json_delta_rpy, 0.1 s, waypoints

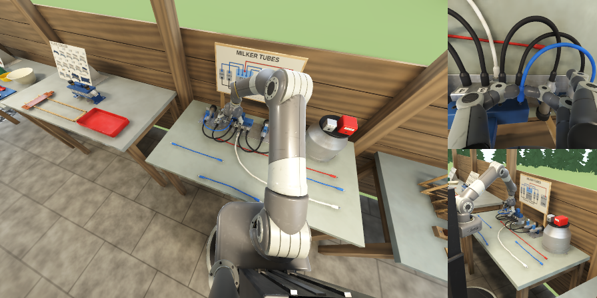R 720 141 121, 7 12 -99, 32 94 14, 6, tips 0 -17 157, 30 95 176, 0 12 159, -30 95 176. Base. Head 2 56. Camera 11 160 863, 56 2 -83, 3 -100 0

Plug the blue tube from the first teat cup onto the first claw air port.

{"arm": {"position": {"x": 9.5, "y": -4.1, "z": 1.1}, "rotation": {"roll": 0.2, "pitch": -0.2, "yaw": 0.2}, "grip": 0.00, "thumb": {"thumb_x": 0.0, "thumb_y": 15.3, "thumb_z": -9.8}, "index": {"index_x": 0.0, "index_y": -0.4, "index_z": 0.2}, "middle": {"middle_x": 0.0, "middle_y": -26.0, "middle_z": -17.0}, "ring": {"ring_x": 0.0, "ring_y": 0.1, "ring_z": -0.1}}, "base": {"forward": -0.1, "left": 0.0, "turn_left": 0.0}, "head": {"pan": 0.1, "tilt": -0.9}}
